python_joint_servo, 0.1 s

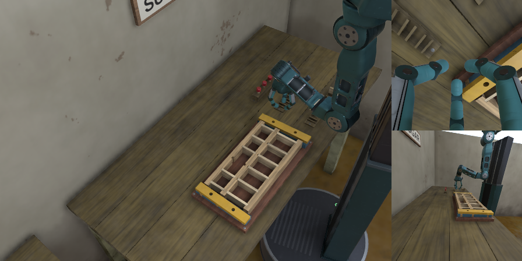R joints 23 -12 120 -36 -93 -120, 278 -152 93, -3 2 -100, 2 100 2, 29, tips 0 -23 153, 19 11 152, -20 12 153. Torso joints 842. Base. Camera 102 968 1260, 30 -57 -77, -92 -39 -7
arm.servo_j([0.395, -0.202, 2.098, -0.635, -1.623, -2.087])
arm.gripper.move(0.029)
arm.move_thumb(0.000, -0.023, 0.153)
arm.move_index(0.019, 0.011, 0.152)
arm.move_middle(-0.020, 0.012, 0.153)
torso.move(0.842)
base.move(0.000, 0.000, 0.000)

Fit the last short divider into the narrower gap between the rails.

arm.servo_j([0.541, -0.177, 2.074, -0.646, -1.633, -2.073])
arm.move_index(0.020, 0.011, 0.152)
arm.move_middle(-0.020, 0.011, 0.153)
